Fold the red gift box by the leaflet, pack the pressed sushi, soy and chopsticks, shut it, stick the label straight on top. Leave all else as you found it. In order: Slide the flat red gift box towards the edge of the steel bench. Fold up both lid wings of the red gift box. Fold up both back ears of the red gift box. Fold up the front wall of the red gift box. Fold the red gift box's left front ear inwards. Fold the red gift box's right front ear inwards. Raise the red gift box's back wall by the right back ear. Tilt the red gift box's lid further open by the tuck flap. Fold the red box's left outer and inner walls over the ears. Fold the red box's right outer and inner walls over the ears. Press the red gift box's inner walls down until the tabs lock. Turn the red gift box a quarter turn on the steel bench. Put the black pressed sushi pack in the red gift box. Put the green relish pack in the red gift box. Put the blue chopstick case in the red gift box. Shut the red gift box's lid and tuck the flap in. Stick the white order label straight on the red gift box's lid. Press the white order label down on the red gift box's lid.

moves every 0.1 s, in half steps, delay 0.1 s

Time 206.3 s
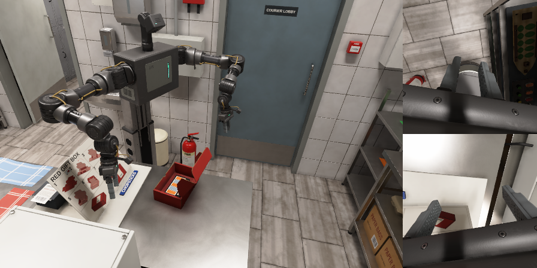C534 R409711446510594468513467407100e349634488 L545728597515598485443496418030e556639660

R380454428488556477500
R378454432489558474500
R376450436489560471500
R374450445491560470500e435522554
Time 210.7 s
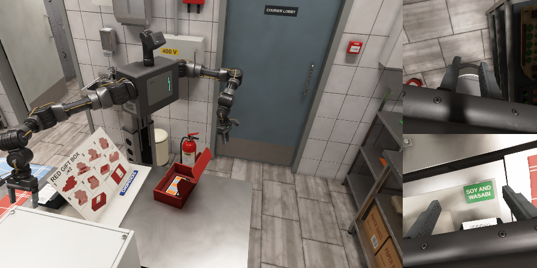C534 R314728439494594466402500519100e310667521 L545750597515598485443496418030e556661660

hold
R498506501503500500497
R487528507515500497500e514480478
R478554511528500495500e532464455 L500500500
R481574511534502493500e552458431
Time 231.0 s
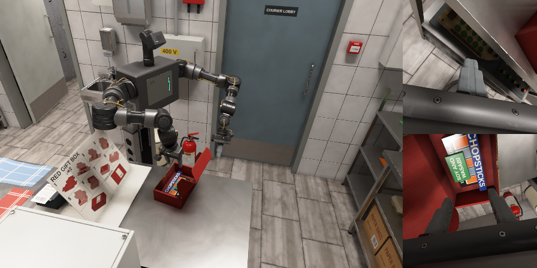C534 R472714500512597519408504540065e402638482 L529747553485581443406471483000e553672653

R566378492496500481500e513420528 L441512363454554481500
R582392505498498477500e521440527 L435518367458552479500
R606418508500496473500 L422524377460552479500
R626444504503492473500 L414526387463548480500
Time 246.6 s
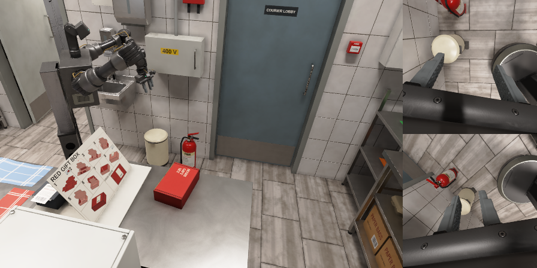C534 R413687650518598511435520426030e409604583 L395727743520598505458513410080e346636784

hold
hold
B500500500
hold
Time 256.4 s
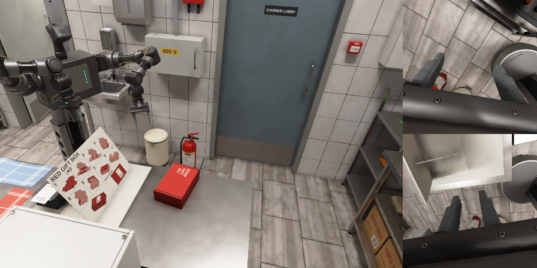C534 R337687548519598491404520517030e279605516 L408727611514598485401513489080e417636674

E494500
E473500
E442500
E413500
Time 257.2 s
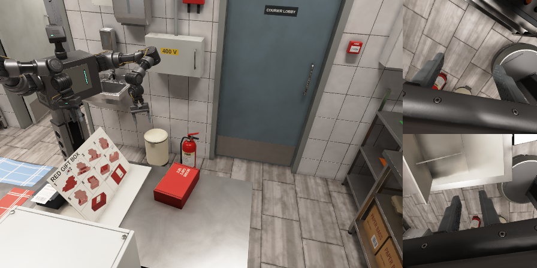C534 R338687548519598491404520517030e279605516 L408727611514598485401513489080e417636674

hold
hold
hold
hold
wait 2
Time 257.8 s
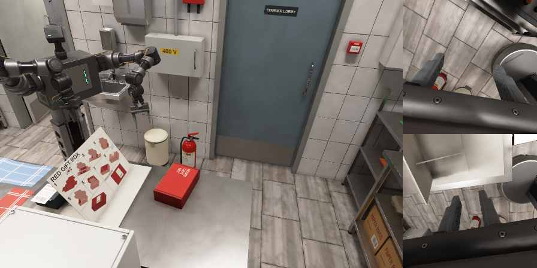C534 R338687547519598491404520517030e279605516 L408727611514598485401513489080e417636674

R500498500 L500498500
Re494506504 Le498502504
R500498500e488512507 L500498500e496506505
Re484518510 Le495512506
Re484516510 Le495512506
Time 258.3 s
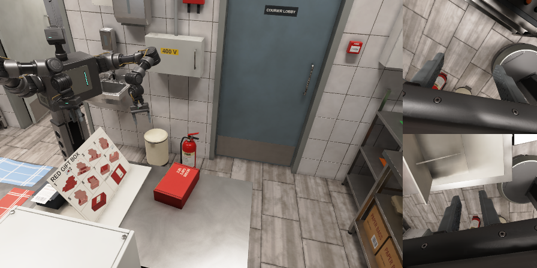C534 R338687547519598491404520517030e278606516 L408727611514598485401513489080e417637674

Re487518509 Le495512506
Re487518509 Le495512506
R500500500e489516508 L500500500e495510506
R500502500e492512507 L500502500e496508503
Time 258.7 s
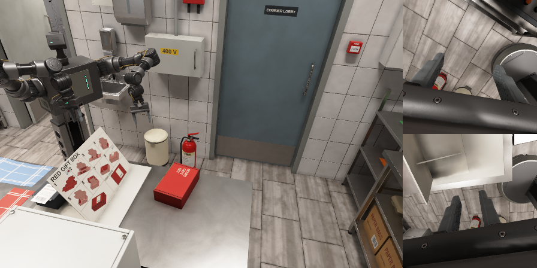C534 R338687547519598491404520517030e275609518 L408727611514598485401513489080e416639676

hold
hold
hold
R499500502
hold
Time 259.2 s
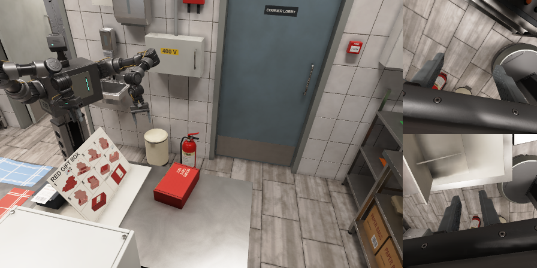C534 R338687547519598491404520517030e274611519 L408727611514598485401513489080e415640676

hold
R495502478506514492500e466502488
R490506451513530482500e431518468
R477514416524548473500e393550441
R470522395532560469500
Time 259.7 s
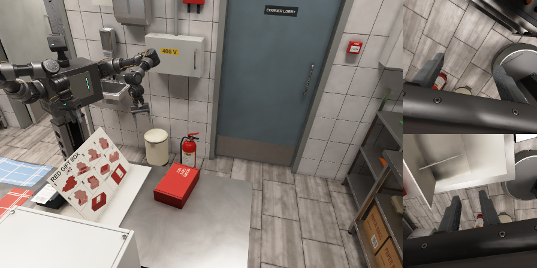C534 R337687544523597492407524526030e268611517 L408728611514598485401513489080e415640676

R465532382540564468500
R466538384542564467500
R467544392545562470500
R468548399550560473500
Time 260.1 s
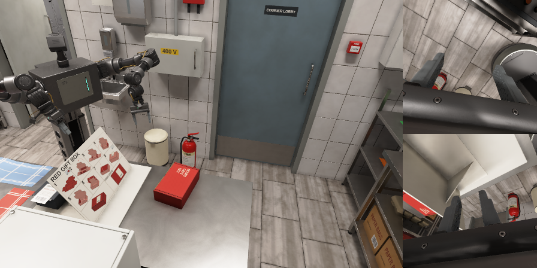C534 R331693523542591503431530566030e243630504 L408727611514598485401513489080e415640676

R467550401554556475500
R467552401558552476500
R468552399562550481500
R469550401565548484500
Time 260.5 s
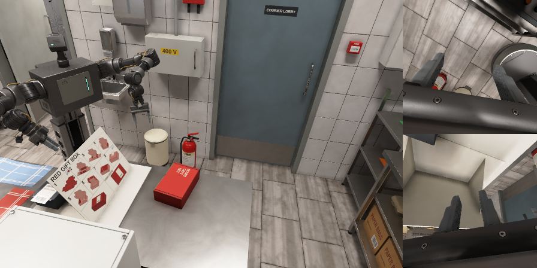C534 R326701506557581512462513591030e222652501 L408727611514598485401513489080e415640676

R470546400567544485500
R470548400570542489500
R465552395570536491500
R463558394570532493500
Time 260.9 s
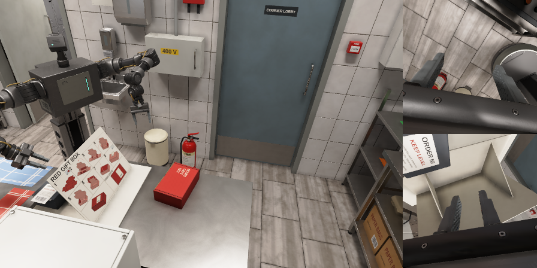C534 R319712484573564526494468594030e215663502 L408727611514598485401513489080e415640676

R462564398563526497500
R460570406556522498500 L500500500
R461570418547516500500
R463566432538510500500
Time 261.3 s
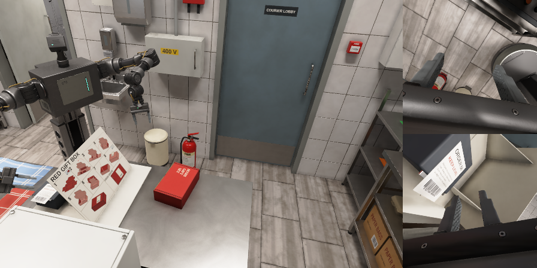C534 R312724464580547537508430571030e223669499 L408727611514598485401513489080e415640676

R476554453526506501500
R487540472515504501500e547546494
R495522487e524528500
R500506496503502499500e506512501
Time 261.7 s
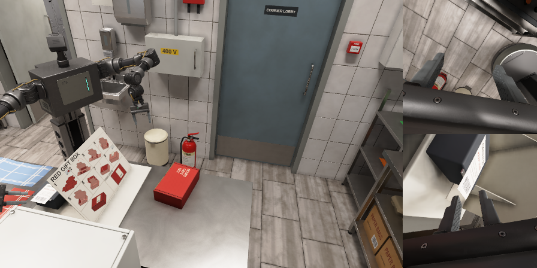C534 R306734455581540542512418556030e237680497 L408727611514598485401513489080e415640676

hold
hold
R500500500
hold
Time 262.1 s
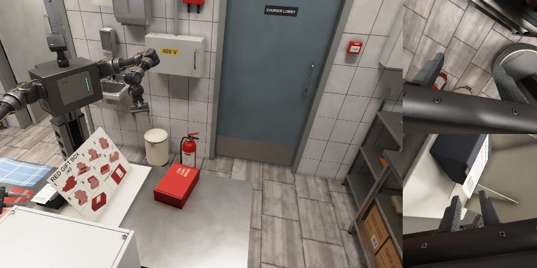C534 R306736453582539541512417554030e237682497 L408727611514598485401513489080e415640676

hold
hold
R498498499
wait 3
R529514509
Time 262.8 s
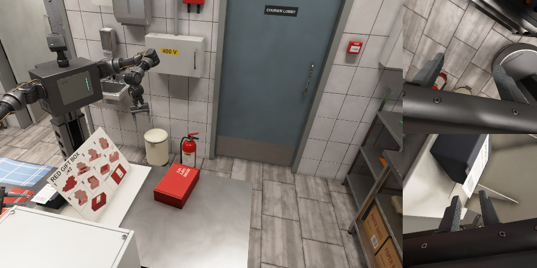C534 R306736453582539541512417555030e237682497 L408727611514598485401513489080e415640676

R555526519
R561528524
R544520519
R522510510
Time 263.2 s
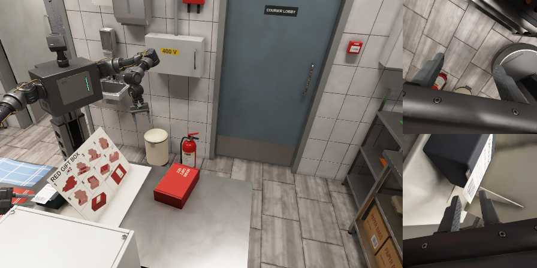C534 R313740456582539542512417555030e240684497 L408727611514598485401513489080e415640676

hold
hold
hold
R500500500499500502497
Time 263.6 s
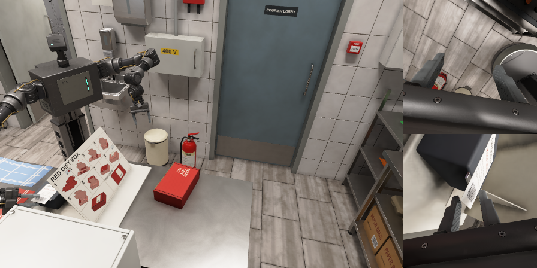C534 R316741457582539541512417555030e241685497 L408727611514598485401513489080e415640676

hold
R500498500
R500498500500500500497
hold
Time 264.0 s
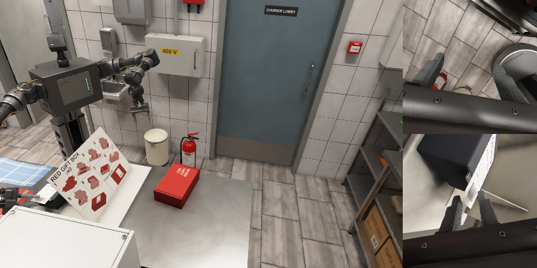C534 R316741457582540541513417555027e241684497 L408727611514598485401513489080e415640676

R500500500500500500497
hold
R499500502500500500497
hold
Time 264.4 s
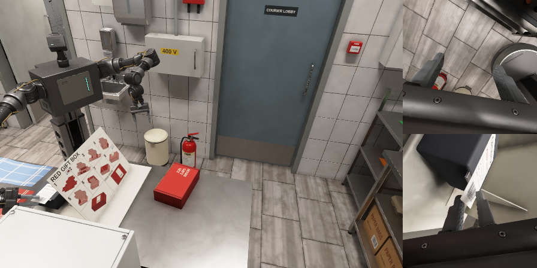C534 R316741457582540541513417555020e241684497 L408727611514598485401513489080e415640676

R500500500500500500497
R500500500
R500500500500500500497
hold
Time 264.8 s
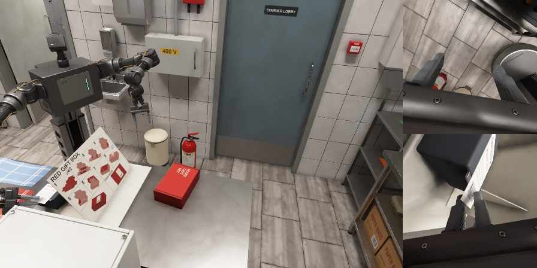C534 R316741457582540541513417555014e241684497 L408727611514598485401513489080e415640676

R500500500500500500497
hold
R499504502500500500497
hold
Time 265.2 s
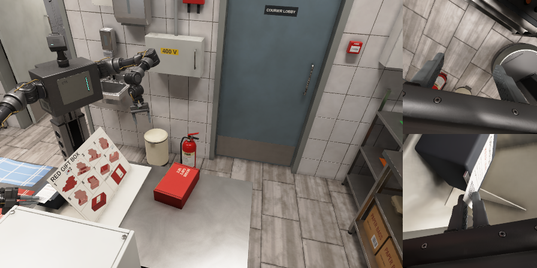C534 R316740457582539541512417555009e241685497 L408727611514598485401513489080e415640676

R499510502
R500508500
R499502497
R499488497504500502500
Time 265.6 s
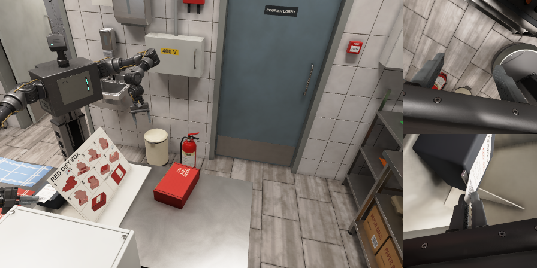C534 R316739457583538541511417554007e241685497 L408727611514598485401513489080e415640676

R498468495513500500497
R497448492521500497500
R498432490527500495500
R499430493525500494500
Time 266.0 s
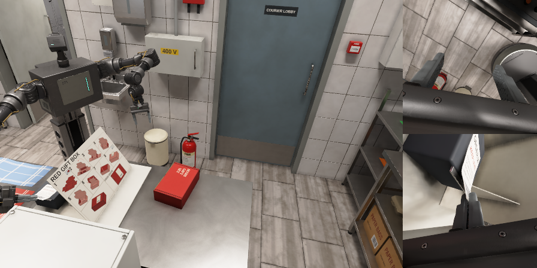C534 R316734456583534544511413547000e243683496 L408727611514598485401513489080e415640676

R499430493520500494500
R500448496515500496500
R499472497
hold
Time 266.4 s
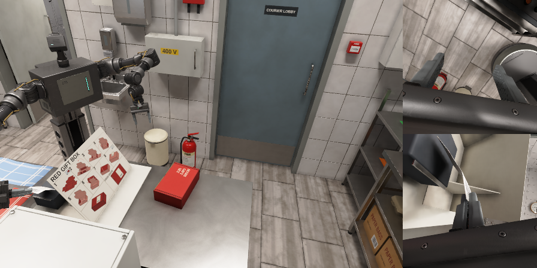C534 R315723455584526548508407535000e246681496 L408727611514598485401513489080e415640676

hold
R500500500
hold
hold
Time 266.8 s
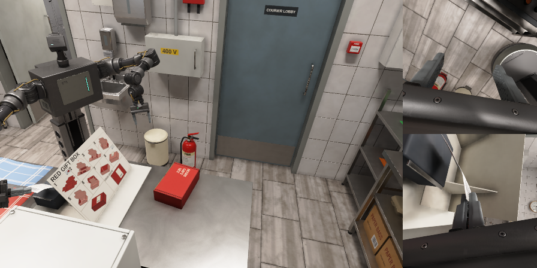C534 R315721455584524549508406533000e246681496 L408727611514598485401513489080e415640676

R508476511501498503500
R517448521501496507500
R529416538499494511500
R536398550500494513500
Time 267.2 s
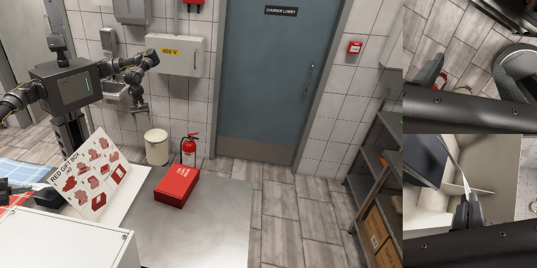C534 R317717456583525550509406533000e244677495 L408727611514598485401513489080e415640676

R544388556500494513500
R548388558502492514500
R555390557501490516500
R559394557501488516500
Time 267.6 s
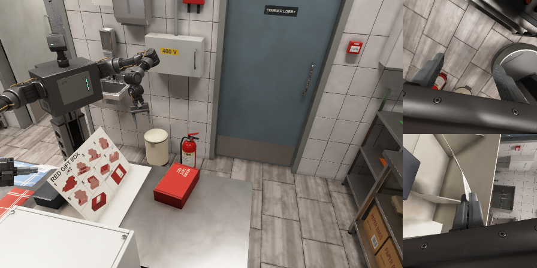C534 R325696466578533553516407533000e239662496 L408727611514598485401513489080e415640676

R567396556499486515500e551422509
R573404556500484513500e569428513
R585412555498480508500
R596426554497476501500
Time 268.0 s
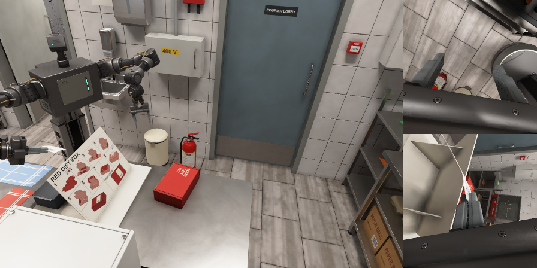C534 R337677477569540560523409535000e249647498 L408727611514598485401513489080e415640676

R608448553492472485500
R617470553486470469500
R620496550478470452500
R618514545474472443500
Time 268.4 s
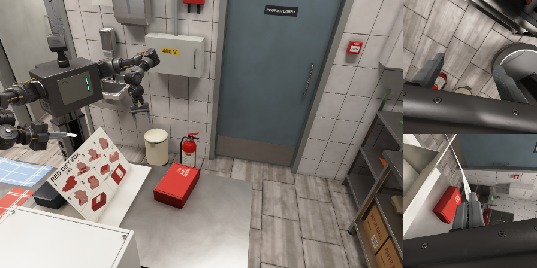C534 R357665487561539569509410543000e270642501 L408727611514598485401513489080e415640676

R600516536477480450500
R576508527483490461500
R542500515
R514498507496500489500
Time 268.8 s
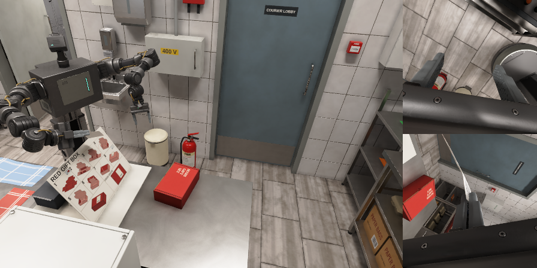C534 R377667495561530573475420554000e284649503 L408727611514598485401513489080e415640676

R499498502499500497500
hold
hold
B500500502
